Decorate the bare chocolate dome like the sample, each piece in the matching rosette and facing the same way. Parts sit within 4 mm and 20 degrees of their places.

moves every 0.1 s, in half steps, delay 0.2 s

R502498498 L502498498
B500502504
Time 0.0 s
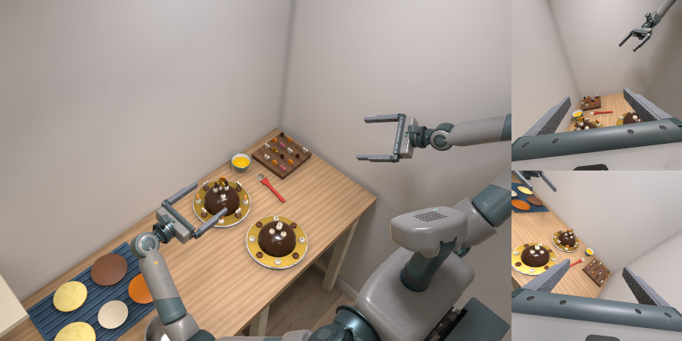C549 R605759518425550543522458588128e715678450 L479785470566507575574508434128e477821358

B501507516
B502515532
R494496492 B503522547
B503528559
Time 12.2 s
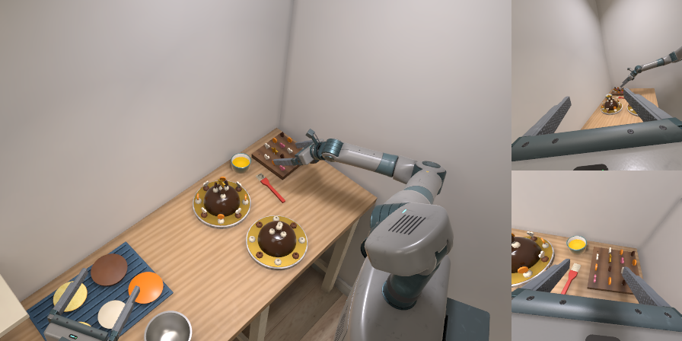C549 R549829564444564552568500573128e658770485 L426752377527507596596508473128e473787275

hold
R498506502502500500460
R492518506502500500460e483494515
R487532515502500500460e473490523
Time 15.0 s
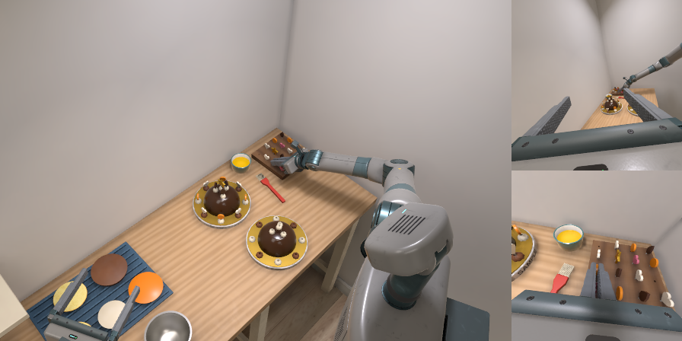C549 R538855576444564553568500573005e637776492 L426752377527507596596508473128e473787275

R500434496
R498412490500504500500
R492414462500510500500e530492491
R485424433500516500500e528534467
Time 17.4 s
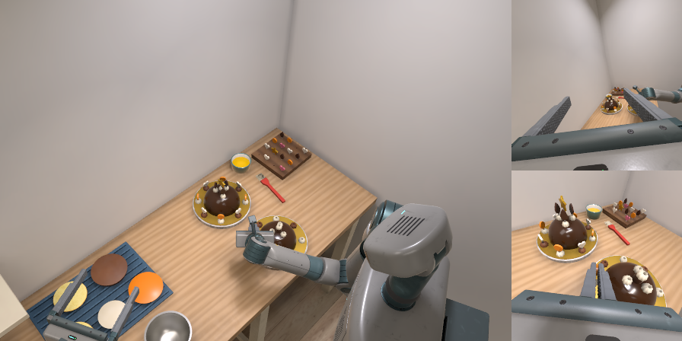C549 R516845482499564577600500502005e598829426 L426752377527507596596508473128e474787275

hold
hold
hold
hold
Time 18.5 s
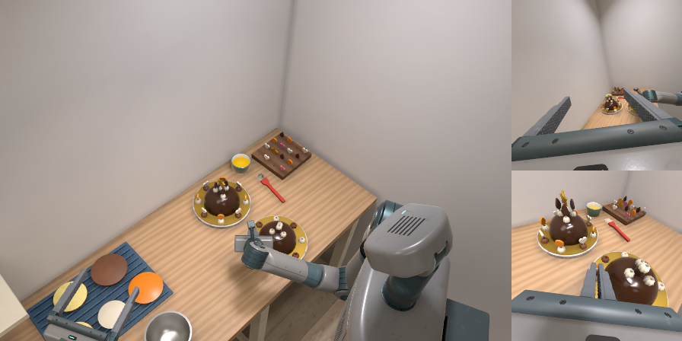C549 R516847480499564577600500501005e597830419 L426752377527507596596508473128e474787275

hold
R502502502
R504506502
R504510502500502500500
R504512502
R502514502
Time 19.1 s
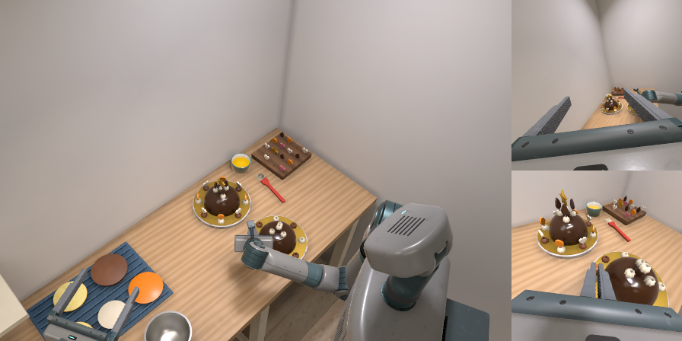C549 R516848480499564577600500501005e597830419 L426752377527507596596508473128e474787275

R502514500
R502516500
R502516500
R502514500
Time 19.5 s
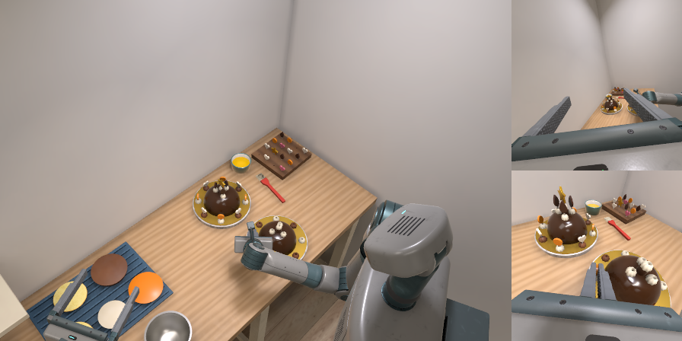C549 R516850480500564577600500501005e597830419 L426752377527507596596508473128e474787275

hold
hold
hold
hold
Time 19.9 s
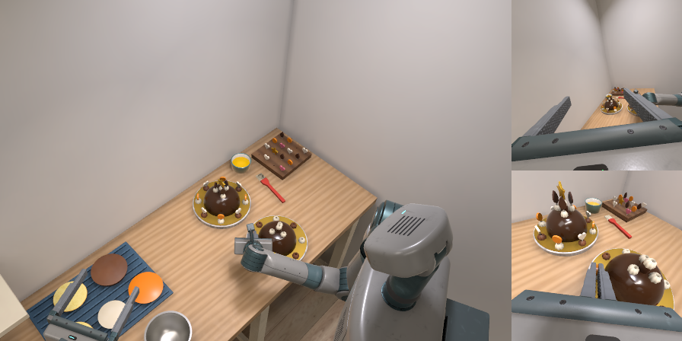C549 R516852480500564577600500501005e598830419 L426752377527507596596508473128e474787275

R504500500500500500515
hold
hold
hold
R502494500
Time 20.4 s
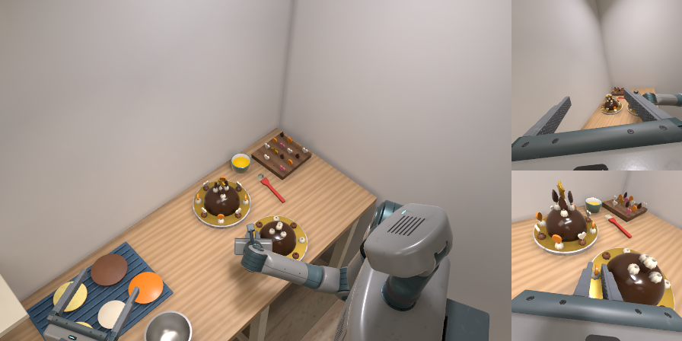C549 R516852480500564577600500501020e598830419 L426752377527507596596508473128e474787275

R502482494
R502464490
R503446486500498502500e483502485
R510434494500496502500e487502473
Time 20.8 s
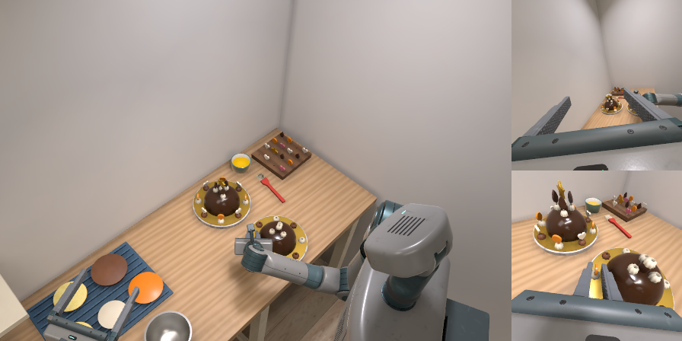C549 R516852480500564577600500501020e598830419 L426752377527507596596508473128e474787275

R523434521500490500500e506502494
R539444556500484500500
R552462592500478500500
R562476615500472500500
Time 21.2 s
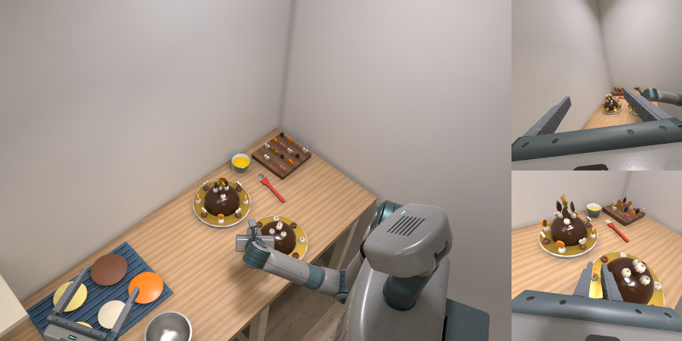C549 R517843479498564577600500503020e597831416 L426752377527507596596508473128e474787275

R564486629500468500500
R566492633500466500500
R564496633500466500500e631448604
R564500631502466502500e631438600
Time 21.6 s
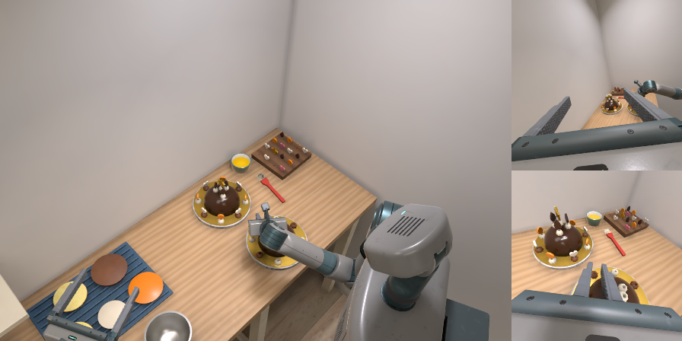C549 R525839494488564575599500516020e610829428 L426752377527507596596508473128e473787275

R564502631502466502500e629426596
R564504631500466502500e625416598
R562504631500466500500e623394608
R562506631500466500500e613384607
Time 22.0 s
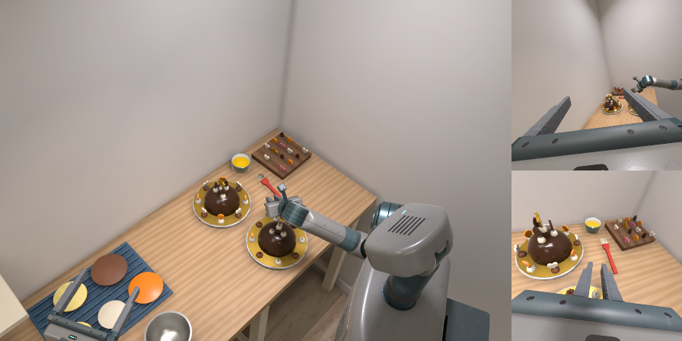C549 R533839512476564573595500531020e630820444 L426752377527507596596508473128e473787275

R562506631500466500500e601376601
R562508631500466502500e587376594
R560508631500466502500e571372593
R560508629500466502500e553366596
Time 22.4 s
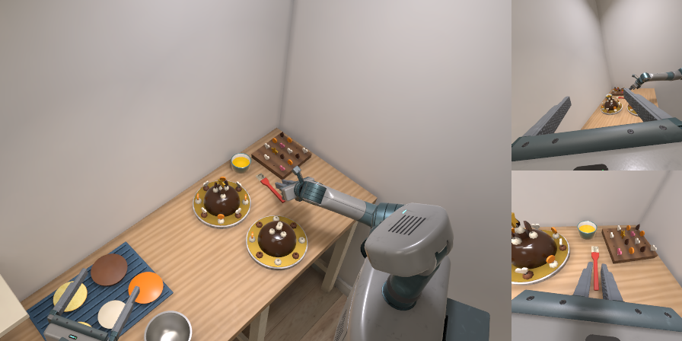C549 R543840533463564567588499548020e649803460 L426752377527507596596508473128e473787275

R558508627500468500500
R554508622502472500500
R545510608502480500500
R536510590502486502500
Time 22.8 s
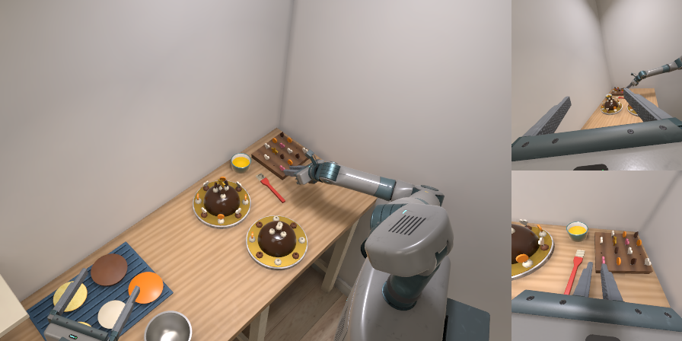C549 R552843553451565559577500563020e659783475 L426752377527507596596508473128e473787275

R523510565
R514508541
R507506522
hold
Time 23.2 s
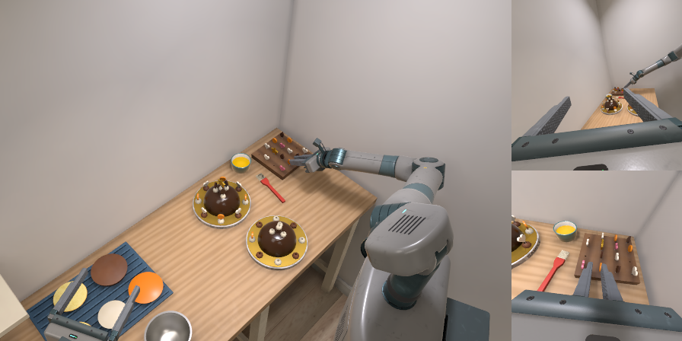C549 R558845570445564553569500572020e657766487 L426752377527507596596508473128e473787275

hold
hold
hold
hold
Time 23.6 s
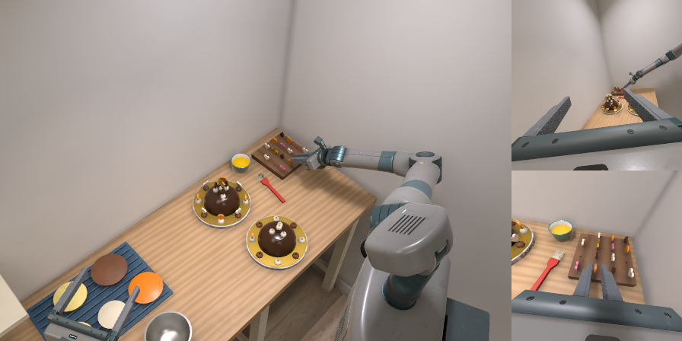C549 R559846574444564553569500573020e655764490 L426752377527507596596508473128e473787275

R502496496
R502494494
R500494494
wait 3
R494512502
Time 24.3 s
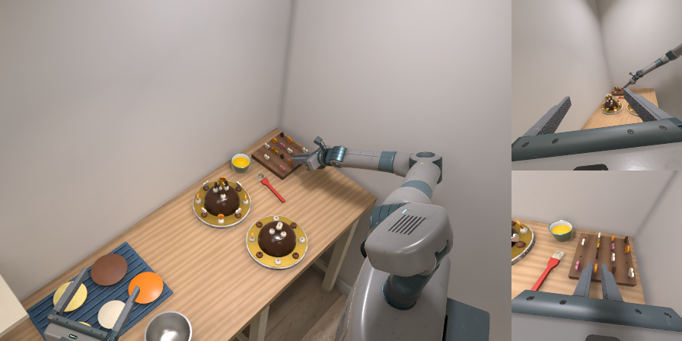C549 R559846574444564553569500572020e655764489 L426752377527507596596508473128e473787275

R488528509
R481540515
R479542517500500498494
R483534515
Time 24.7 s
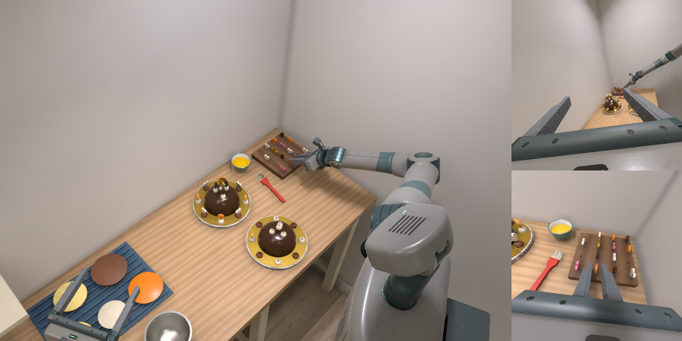C549 R558849574444564553569500573020e654765490 L426752377527507596596508473128e473787275

R488524509
R496512504
hold
hold
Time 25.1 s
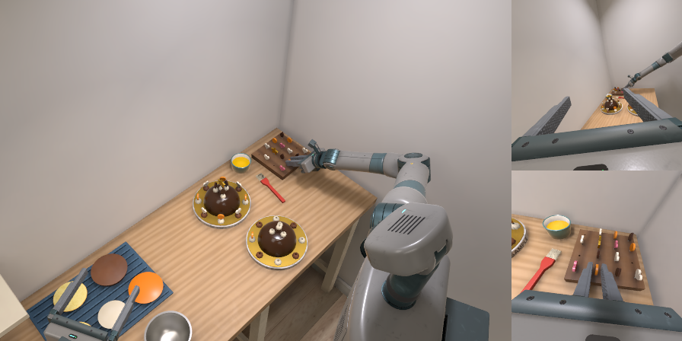C549 R555855577445564553569500572020e648768492 L426752377527507596596508473128e473787275

R500496498500500502492
hold
hold
hold
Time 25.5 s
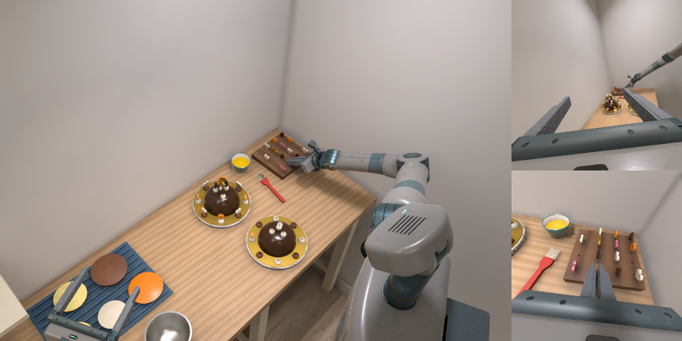C549 R555855577445564553569500573005e647768492 L426752377527507596596508473128e473787275

hold
R502482496
R502464496
R502436496
R501416488500502500500
R502414464500508500500
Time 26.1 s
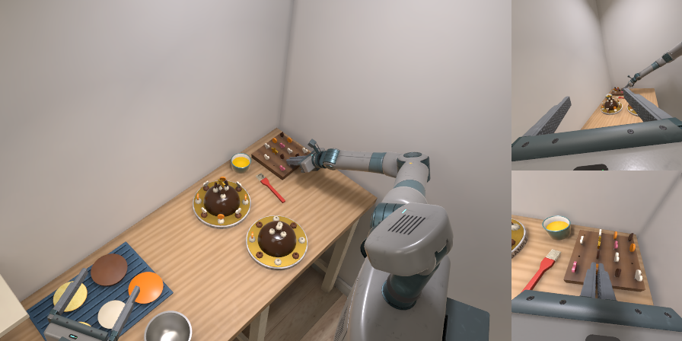C549 R555854577444564553569500572005e648767492 L426752377527507596596508473128e473787275

R505424434500516500500
R509446399500524500500
R514460377502532500500
R517476363502536500500e536636378
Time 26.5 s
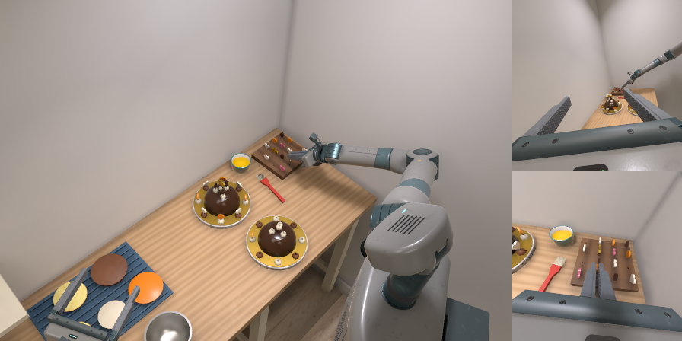C549 R555843575445565553570500571005e654763490 L426752377527507596596508473128e473787275

R517486355502538500500e518638375
R515494351502540502500e500632376
R515498349502540502500e486624381
R513502347502538502500e476616381
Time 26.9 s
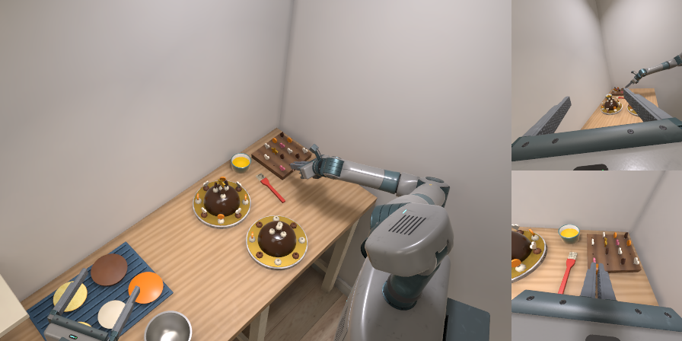C549 R557838556455565561580500559005e662782473 L426752377527507596596508473128e473787275

R513506347500538500500e466612379
R513508345500538500500
R513512345500538500500
R513514345500538500500
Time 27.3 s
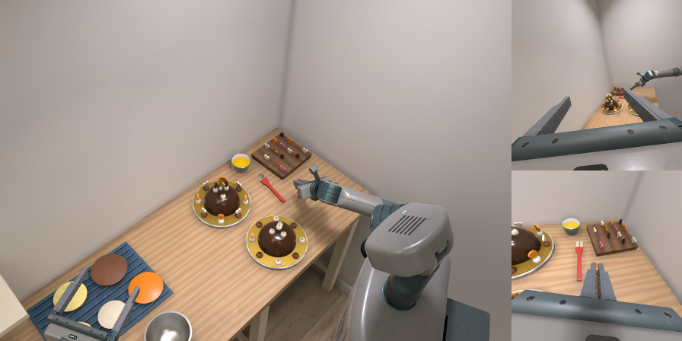C549 R559838531470564571592500539005e660800455 L426752377527507596596508473128e473787275

R513516345500538500500e437584363
R513518347500538500500e435576357
R513522351500536500500e437564357
R510522367500528500500e452546374
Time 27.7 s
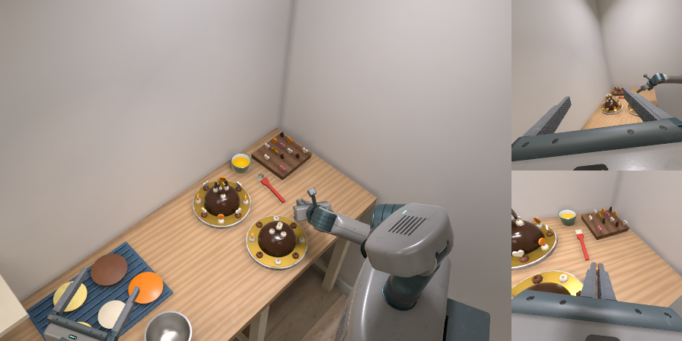C549 R561840510483564575597500523005e653814435 L426752377527507596596508473128e473787275

R509524389500520500500
R508522422500512500500
R506522450
R505516474
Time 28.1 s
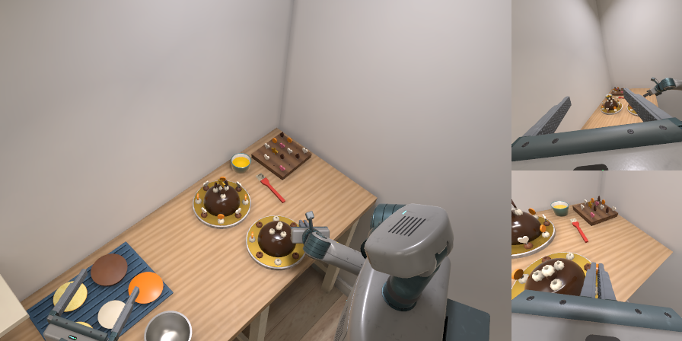C549 R563844488496564577600500505005e645822415 L426752377527507596596508473128e473787275

hold
hold
hold
R502500500
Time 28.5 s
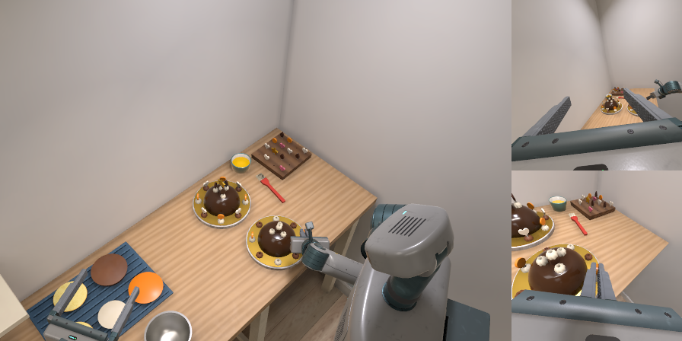C549 R564847480499564577600500501005e645823409 L426752377527507596596508473128e473787275

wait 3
R502500502
R504502504
hold
hold
R502500502
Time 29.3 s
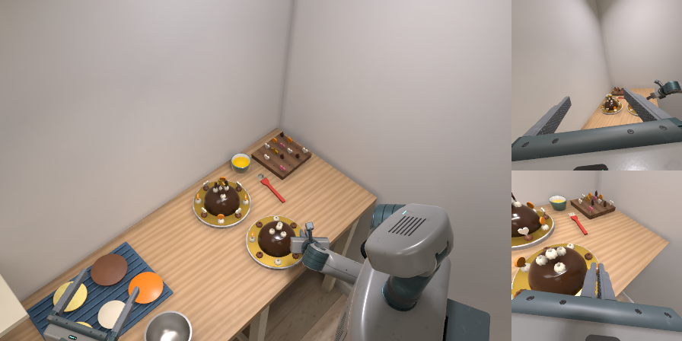C549 R564847480499564577600500501005e645823409 L426752377527507596596508473128e473787275

hold
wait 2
R502504500
R502510500
R502514500
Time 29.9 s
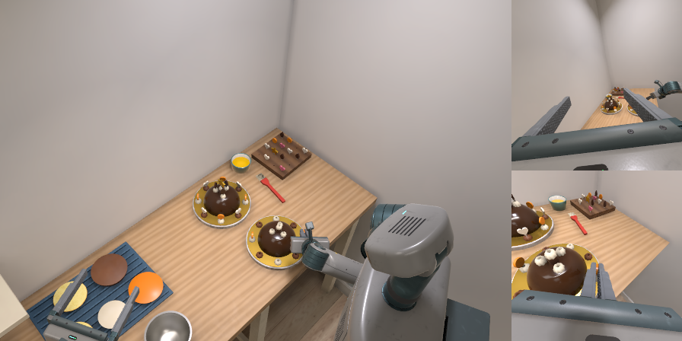C549 R564848480499564577600500501005e645822409 L426752377527507596596508473128e473787275

R502514500
R502514500
R502514500
R502516500
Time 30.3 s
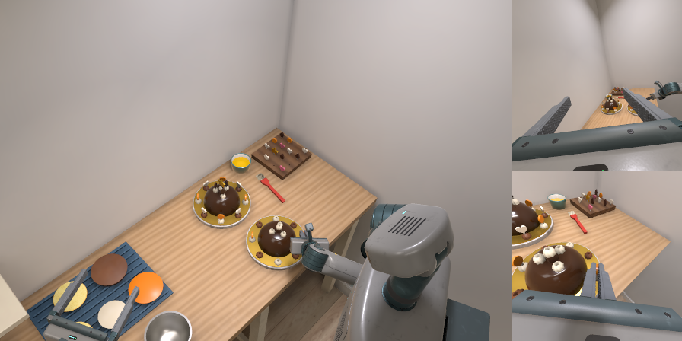C549 R564850481499564577600500501005e646822409 L426752377527507596596508473128e473787275

R502516500
R502512500
hold
hold
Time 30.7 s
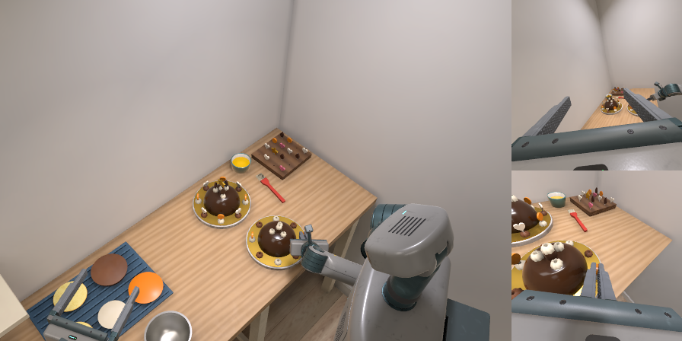C549 R564852481499564577600500501005e646822408 L426752377527507596596508473128e473787275

hold
R502500500500500500515
hold
hold
hold
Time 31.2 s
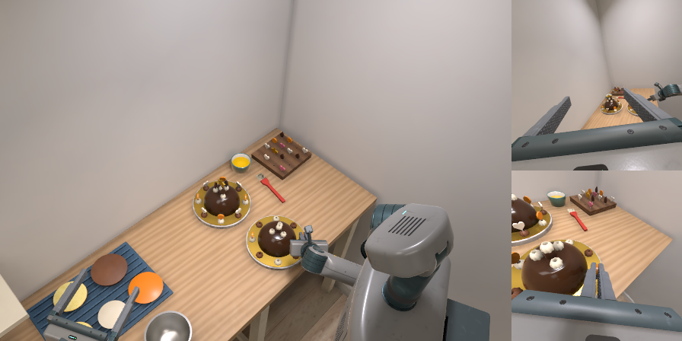C549 R564853481499564577600500501005e646822408 L426752377527507596596508473128e473787275

R502498500
R504488496
R504474492
R503456486
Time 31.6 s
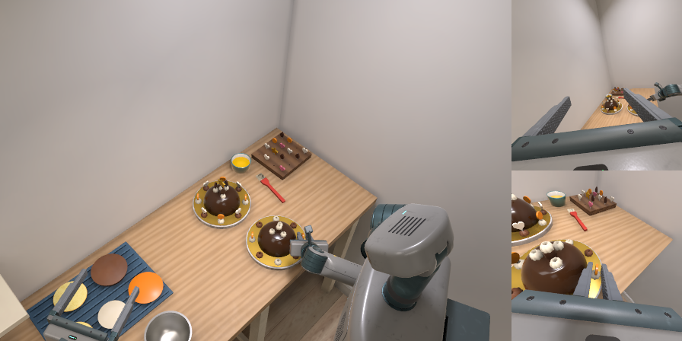C549 R564853481499564577600500501020e646822408 L426752377527507596596508473128e473787275

R503442486
R502438508500498502500
R504442542500494500507
R508454582500492500500
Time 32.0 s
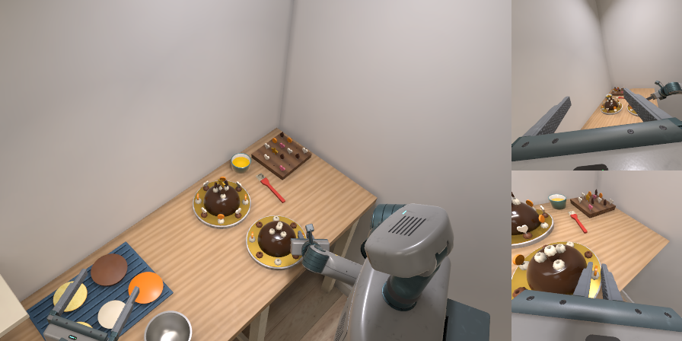C549 R564848479499564577600500501020e646822408 L426752377527507596596508473128e473787275

R509466614500488500500
R512480634500486500500e529468609
R513486642500484500500e537458610
R515492643500484500500e539452606
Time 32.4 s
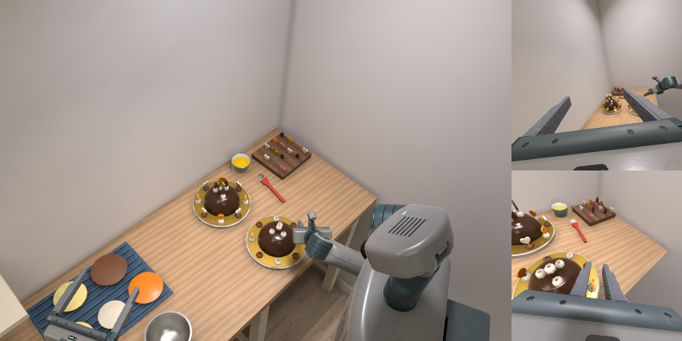C549 R564840486497564577600500504027e646821418 L426752377527507596596508473128e473787275

R515494643500484502500e541448604
R515498643500482502500e539444598
R515500643500482502500e535442594
R517502643500482500500e530438591
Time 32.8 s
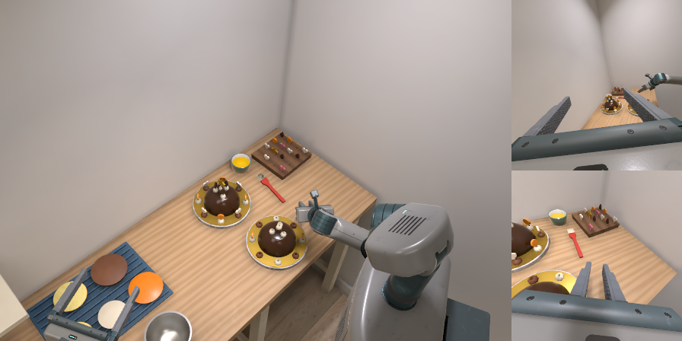C549 R566839507491564576599499512027e652814434 L426752377527507596596508473128e473787275

R519502643500484500500e524438589
R519502643500484500500e520436585
R519504643500484502500e514436583
R519506641500484502500e510436584
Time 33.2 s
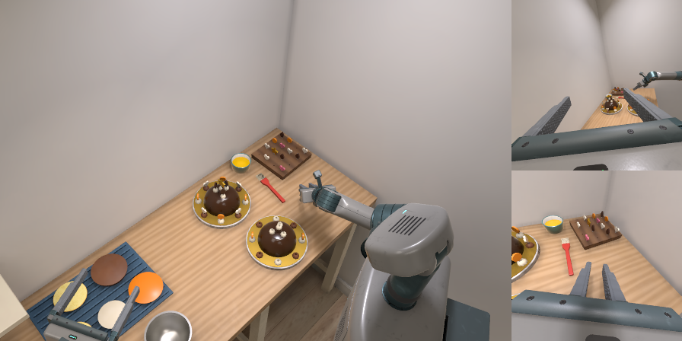C549 R568839532483564575597500522027e658805448 L426752377527507596596508473128e473787275

R519506641502484500500e504436582
R521506641502484500500e496434584
R521508641502484500500e488432585
R523510637500488500500e478436581
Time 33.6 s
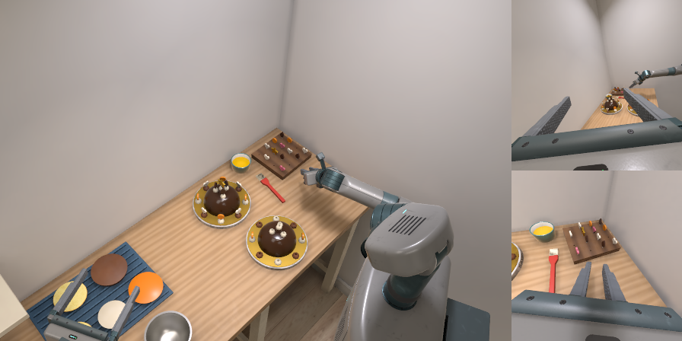C549 R571841555476565573595500531027e660795461 L426752377527507596596508473128e473787275

R522512633500492500500e468444578
R520514617e459456570
R517514599e459466558
R514514573e462478542
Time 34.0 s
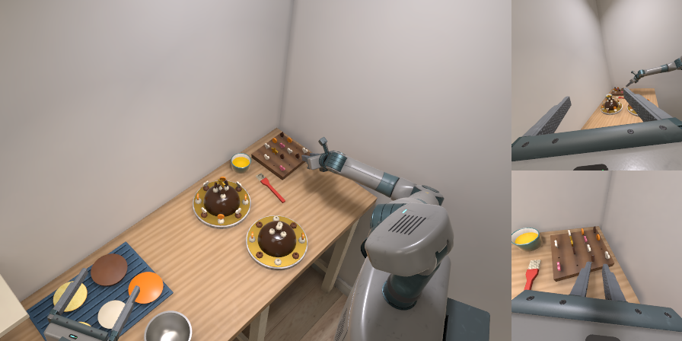C549 R574843576471565571593500537027e657785474 L426752377527507596596508473128e473787275

R508512550
R505510526
hold
hold
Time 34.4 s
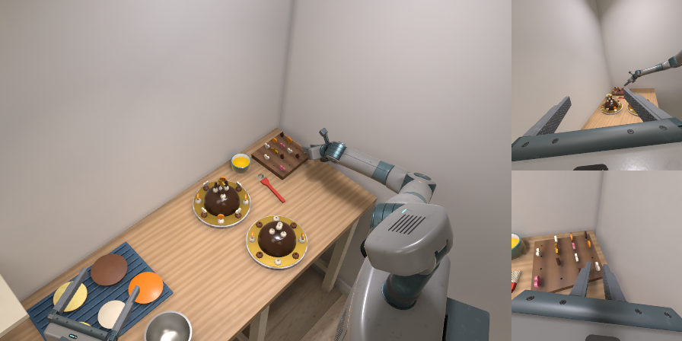C549 R575846590471565571592500538027e651781482 L426752377527507596596508473128e473787275

hold
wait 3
R500496494
hold
R500496494
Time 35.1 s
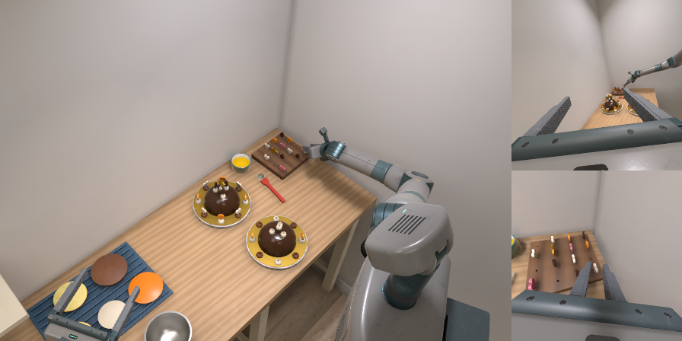C549 R576847592471564571592500538027e650781483 L426752377527507596596508473128e474787275

hold
hold
R496508506
R493520516500498500500
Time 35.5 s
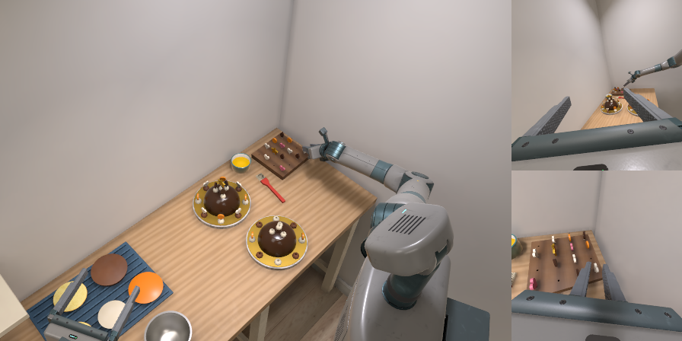C549 R575846592471564571592500538027e650781482 L426752377527507596596508473128e474787275

R489532523
R489534525500498500497
R493530518
R497520512502500500497
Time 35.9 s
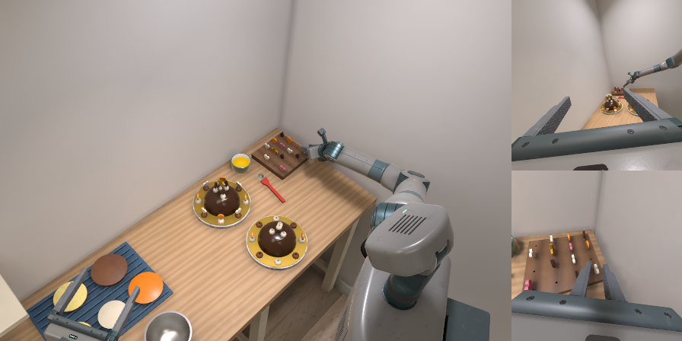C549 R574850594471565570592500539027e647781484 L426752377527507596596508473128e473787275

R498514504
R500510500500500502497
R502508498
R502506498500500500497
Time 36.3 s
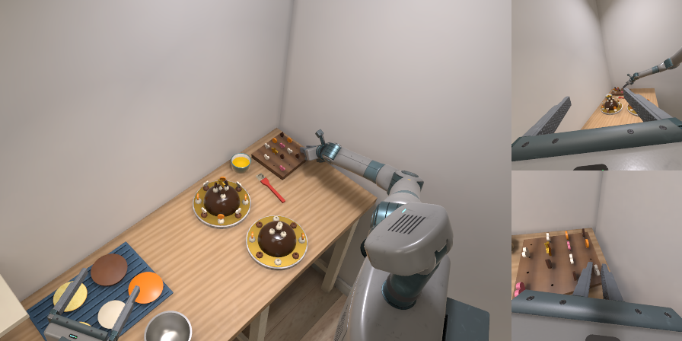C549 R573854596470564571592500539021e643783485 L426752377527507596596508473128e473787275

hold
R500500496500500500497
hold
R500496498500500500497
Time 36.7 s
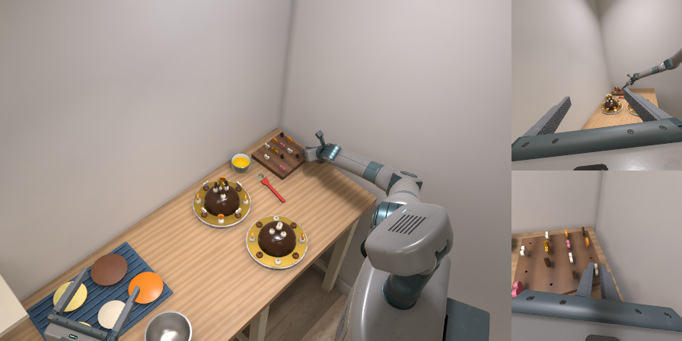C549 R573855597470564571592500539012e642783485 L426752377527507596596508473128e474787275

R502496498
R502496498500500500497
hold
hold
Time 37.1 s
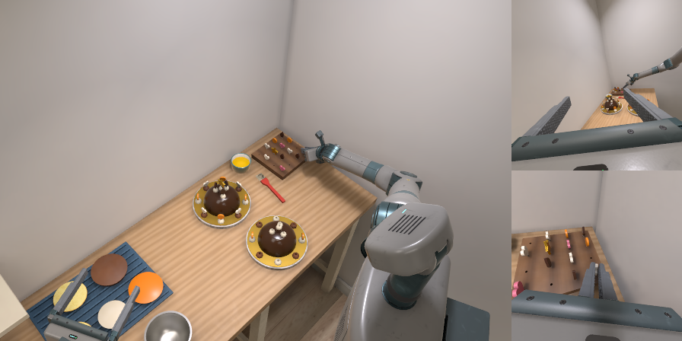C549 R573855597470564570592500539005e642783485 L426752377527507596596508473128e474787275

hold
R502482498
R502462496502500500508e510492502
R502434496e524476505
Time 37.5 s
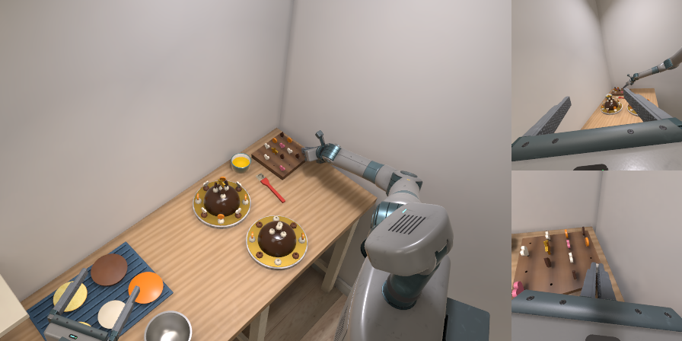C549 R573855597470564570592500539005e642783485 L426752377527507596596508473128e474787275

R499416488e532468506
R494412464500500500500e542472496
R489422432e551484482
R483444397498496500500e558502461
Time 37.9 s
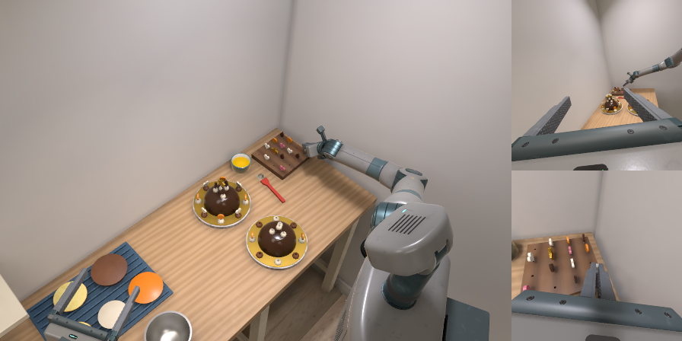C549 R573848596470564571592500539005e646780485 L426752377527507596596508473128e474787275

R480464371498490500500e562514449
R477480355498486500500
R475492347498482498500
R472498343498480498500e553514443
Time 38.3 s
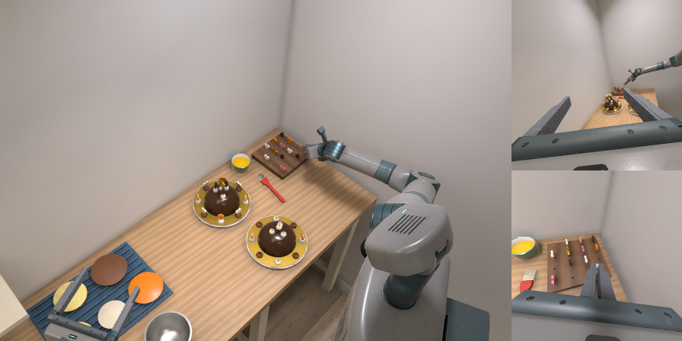C549 R571839584469565570592500540005e655779481 L426752377527507596596508473128e474787275

R472504343496478498500e549514444
R472506341496478498500e543516444
R472508341496478498500e539516446
R472512341496478498500e535516446
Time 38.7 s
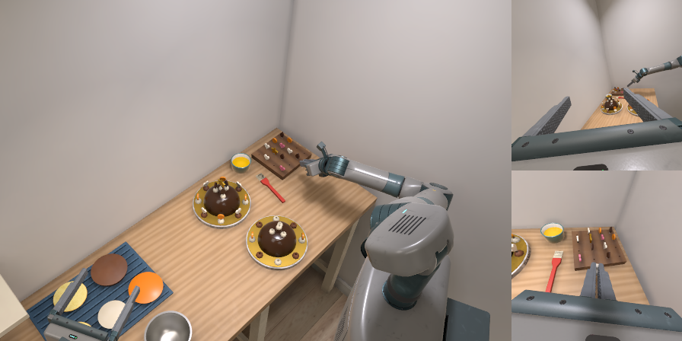C549 R566838558463566565587500550005e664782472 L426752377527507596596508473128e473787275

R472514343496478498500e530518449
R472516343496478498500e526520449
R470516343496478498500e522522449
R473518345496478498500e518524449
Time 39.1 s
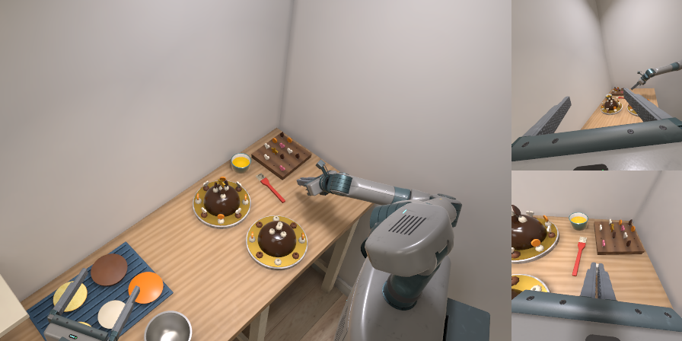C549 R562840534457568559580499560005e670784463 L426752377527507596596508473128e473787275

R473520351496478498500e514526449
R478522367496482498500
R481522387498488500500
R486522419498492500500
